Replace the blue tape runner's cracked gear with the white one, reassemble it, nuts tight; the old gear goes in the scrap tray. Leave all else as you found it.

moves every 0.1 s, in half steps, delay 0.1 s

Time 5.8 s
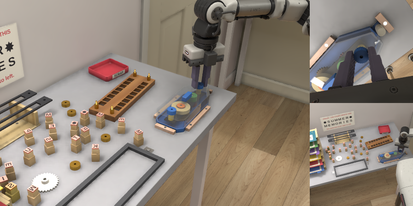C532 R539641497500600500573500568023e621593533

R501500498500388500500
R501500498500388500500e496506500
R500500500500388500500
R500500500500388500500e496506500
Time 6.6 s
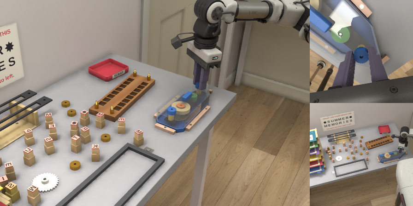C532 R539641497500600500439500579023e620597534

R500500500500388500500
R500500500502388501500e500502500
R500500500502388501500e501490498
R500502500500390500500
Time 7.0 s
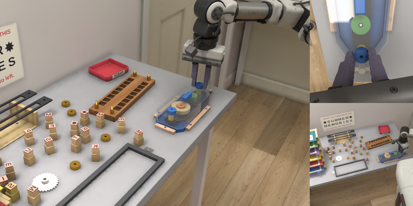C532 R539641497500600500401500513023e620596533

R500502500500390500500e499508502
R500502500500388500500e503494499
R500502500500388500500
R500502500500388500500e497508501
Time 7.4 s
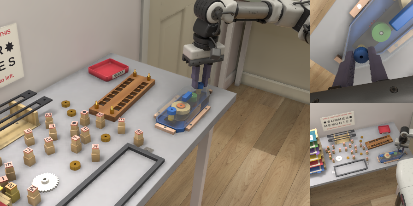C532 R539641497500600500427500432023e620595533

R500502500500388500500e498498499
R500502500500388500500
R500502500500388500500e497518503
R498502499500396500510
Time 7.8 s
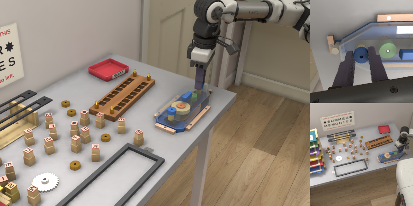C532 R539641497500600500496500400023e620597534

R498502499500432500500
R500502500500472500500
hold
hold
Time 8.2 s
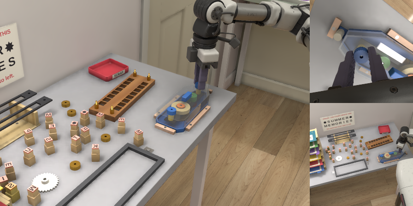C532 R539641497500600500527500404033e619600534

hold
R500500500500508500500
R500500500500544500500
R500500500500584500500
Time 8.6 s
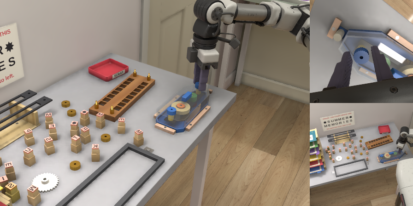C532 R539641497500600500522500402033e619599534

R500498500500606500500
R500498500500612500500
R500500500499612502500
R500500500500612500500
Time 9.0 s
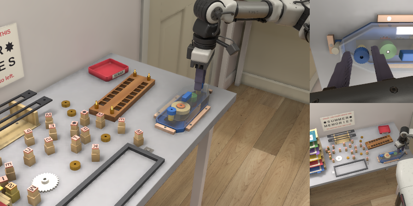C532 R539641497500600500451500413033e621592533

R500500500500612500500
R498500499500612500500e509454488
R500500500499612502500
R500500500500612500500
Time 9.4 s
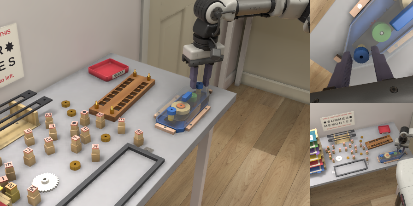C532 R539641497500600500401500483033e623584530

R500500500500612500500e505478493
R500500500500612500500e501496498
R500500500499612502500e503498499
R500500500499612502500e504504501
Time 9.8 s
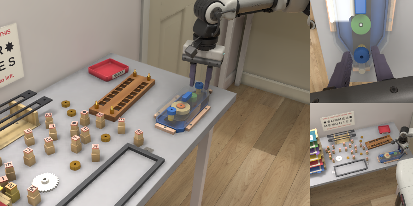C532 R539641497500600500413500550033e623581529

R500500500500612500500e501494498
R500500500500612500500e499510504
R500498500500612500500
R500500500500612500500e499504502
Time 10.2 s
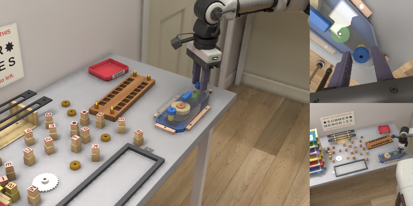C532 R539641497500600500483500599033e623581530

R500500500500614500500e500500500
R498500499500612500500e500498500
R500500500500612500500e499504502
R500500500500612500500
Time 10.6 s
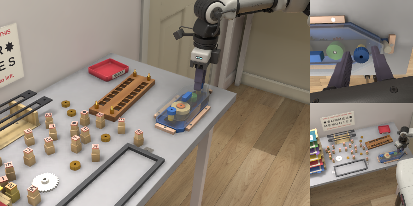C532 R539641497500600500559500581033e623581529

R500500500499612502500e502504501
R500500500500612500500e502500501
R500500500500612500500e499504502
R500500500500612500500e500498500
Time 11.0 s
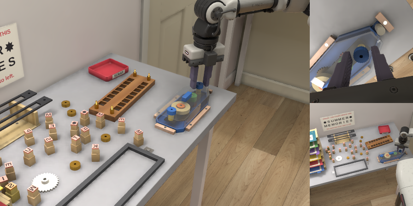C532 R539641497500600500599500516033e623580529

R500500500500612500500
R500500500500614500500e501490496
R500500500500614500500e501496498
R500500500499604502500
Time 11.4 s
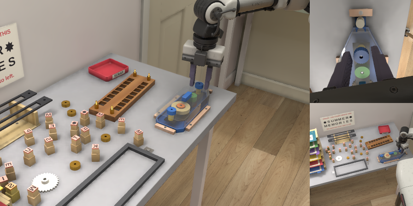C532 R539641497500600500580500440033e623579529

R499500502500568500500
R500500500500528500500
hold
R500500500500500500485
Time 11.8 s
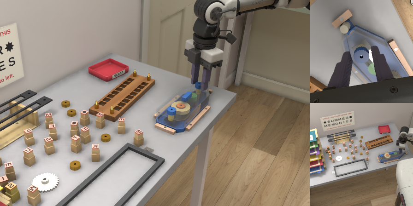C532 R539641497500600500559500419033e623576528

hold
hold
hold
hold
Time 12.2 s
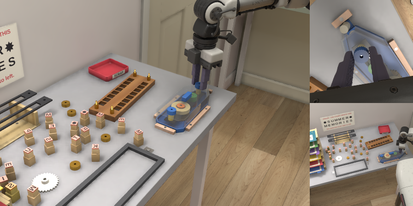C532 R538641497500600500559500419023e623576528

hold
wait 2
R502500501500456500490
R502500501500412500500e498542516
R500500500500388500500
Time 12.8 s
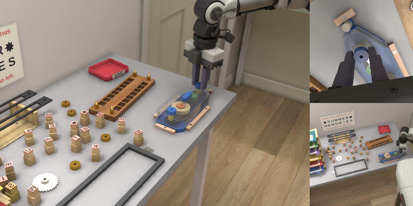C532 R539641497500600500579500439023e623580529

R500500500500388500500
R500500500500388500500
R500500500500388500500
R500500500500388500500e489546511
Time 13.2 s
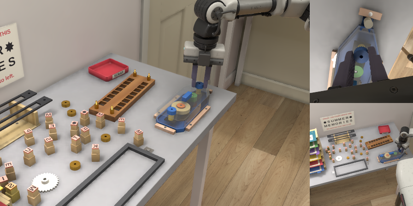C532 R539641497500600500599500514023e622588532

R500502500501388498500
R500502500501388498500
R501502498500388500500
R501502498500386500500e498500499
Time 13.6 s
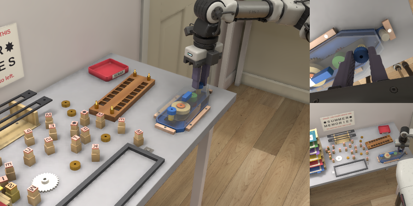C532 R539641497500600500560500580023e620596534

R500502500500386500500
R500502500500388500500
R500502500500388500500e498498499
R500502500500388500500e501490498
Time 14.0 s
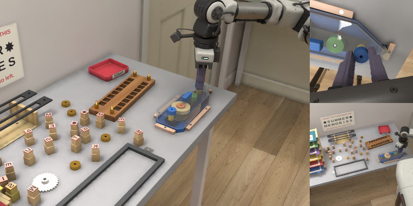C532 R539641497500600500485500599023e620596534

R500502500502388501500
R500502500502386501500e498500499
R500502500500386500500e503492499
R500502500500388500500
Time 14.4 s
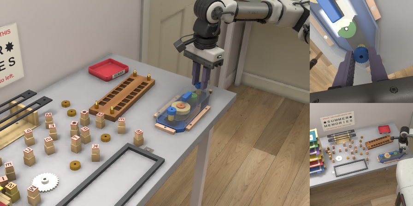C532 R539641497500600500419500559023e620595533

R500502500500388500500e500500500
R500502500500388500500e500500500
R500502500500388500500
R500502500500386500500e504494500
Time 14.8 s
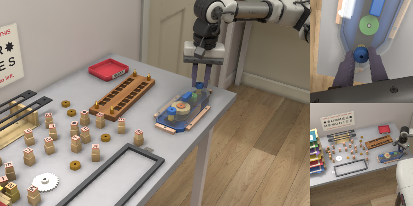C532 R539641497500600500401500485023e620597534

R498502499500386500500
R500502500500388500500e499508502
R500502500500388500500e502500501
R500502500500388500500e503494499
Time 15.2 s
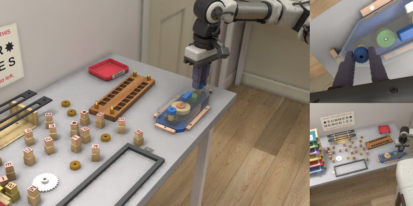C532 R539641497500600500442500419023e620596534

R500502500500388500500
R500502500500386500500
R500502500500394500510
R500502500500432500500
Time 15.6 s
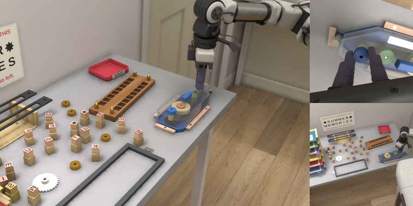C532 R539641497500600500522500403023e619600534

R500502500500472500500
hold
hold
hold
R500500500500508500500
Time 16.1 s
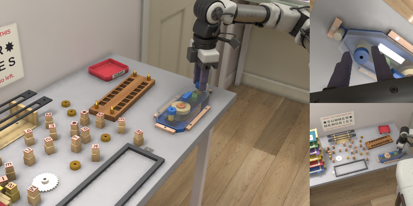C532 R539641497500600500528500404033e619601534

R500500500500544500500
R500500500500584500500
R500500500500608500500
R500500500499612502500
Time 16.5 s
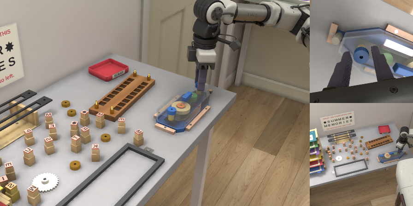C532 R539641497500600500480500402033e620597534

R500500500499612502500
R500498500500612500500
R498500499500612500500e508454490
R500500500500612500500
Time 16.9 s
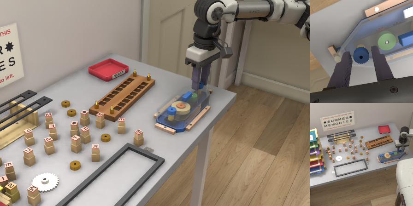C532 R539641497500600500422500438033e621590532

R500500500500612500500
R500500500500612500500
R500500500499612502500
R500498500499612502500e507482494
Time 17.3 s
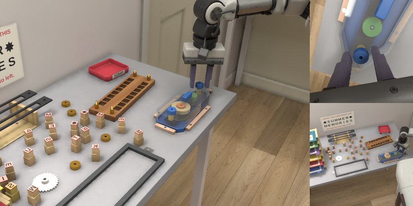C532 R538641497500600501401500511033e623581530

R500500500500612500500e503494499
R498500499500612500500e498496499
R500500500500612500500e497504501
R500500500499612502500e502502501
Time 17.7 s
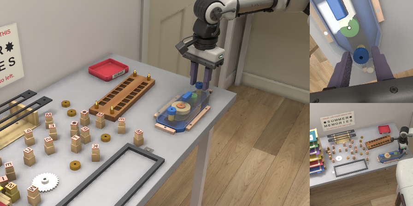C532 R538641497500600500438500579033e623580529

R500502500499612502500e501510503
R500500500500612500500
R500500500500612500500e501506503
R500498500500612500500e499504502
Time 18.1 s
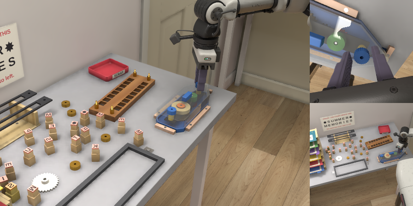C532 R538641497500600500512500599033e623580529

R500500500500612500500e499508504
R500500500500612500500e500498500
R500500500500612500500e501496498
R500500500498612499500e500502500
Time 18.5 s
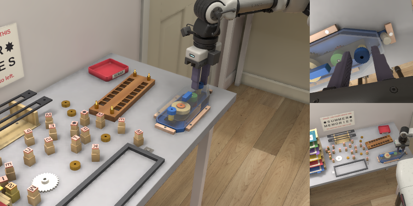C532 R539641497500600500579500561033e623581529

R500500500500614500500e501494498
R500500500500614500500e501504503
R500500500500612500500e500498500
R500500500499612502500
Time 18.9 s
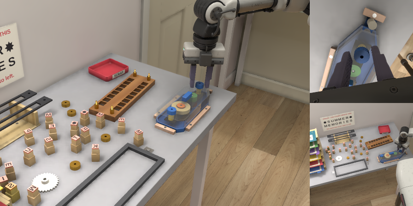C532 R539641497500600500597500477033e623581530

R500500500500612500500
R500500500500604500500
R500500500500568500500
R500500500500528500500
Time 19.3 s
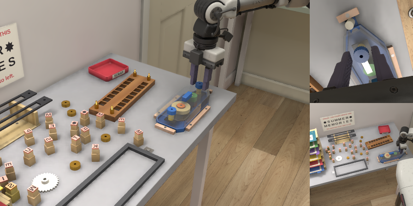C532 R538641497500600500564500423033e624573526

hold
R500500500500500500484
Re501508503
hold
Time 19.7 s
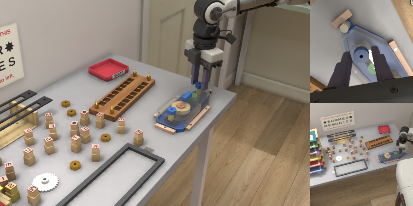C532 R539641497500600500559500420033e624573526

hold
hold
hold
hold
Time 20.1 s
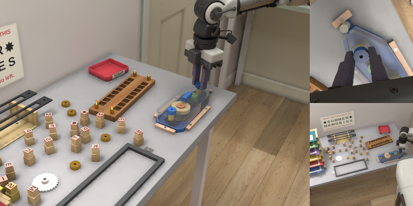C532 R539641497500600500560500420023e624573526

R500500500500500500491
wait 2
R500500500500456500500
R500500500500412500500
R500500500500390500500
R500500500500388500500
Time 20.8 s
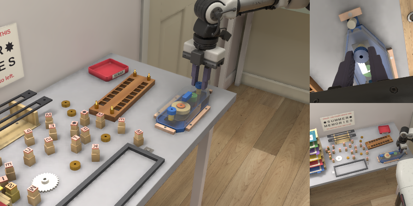C532 R539641497500600500590500457023e623579529

R500500500500388500500e493548517
R500500500500388500500
R500500500500388500500
R500500500500388500500
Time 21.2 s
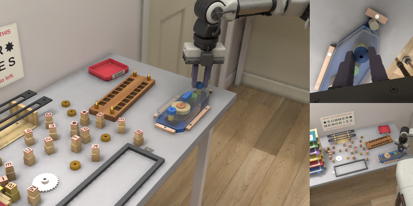C532 R539641497500600500594500534023e622588532

R500500500500388500500
R500500500500388500500
R500500500500388500500e488542508
R500500500502388501500e492520503
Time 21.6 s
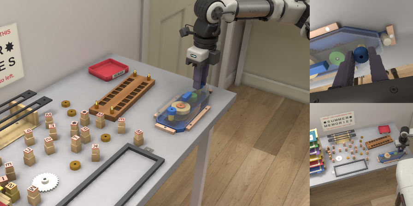C532 R539641497500600500543500590023e621595533

R500500500502388501500e498498499
R500502500500388500500
R500502500500388500500e498498499
R500502500502388501500e501492498
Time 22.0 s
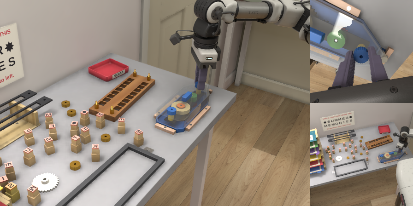C532 R539641497500600500466500594023e620596534

R500502500502388501500
R500502500500388500500e498500499
R498502499500388500500e503492499
R500502500500388500500
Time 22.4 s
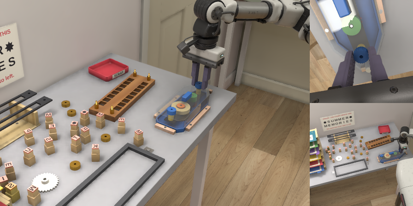C532 R539641497500600500406500533023e620595533

R500502500500388500500e497506501
R500502500500388500500e500498500
R501502498500388500500
R500502500500388500500e500502500
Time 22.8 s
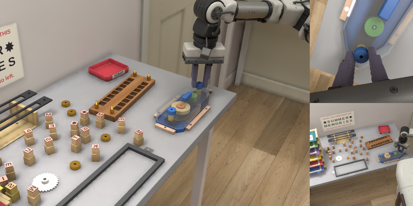C532 R539641497500600500410500457023e620596534

R500502500500388500500e503494499
R500502500500388500500
R500502500500388500500e500500500
R500502500500388500500e504492500
